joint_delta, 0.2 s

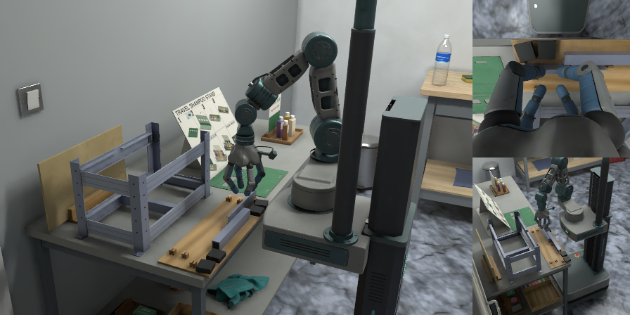R joints 86 -111 4 136 0 40 -20, 311 -54 97, 0 0 -100, 71 70 0, 37, tips 0 -28 158, 28 0 157, 0 28 157, -28 0 157. Torso joints 582. Base. Camera -263 1274 791, 38 -84 -38, -91 -42 1

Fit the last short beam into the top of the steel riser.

R497502515506500479501501t500500500i500500500m500500500r500500500 B500500500
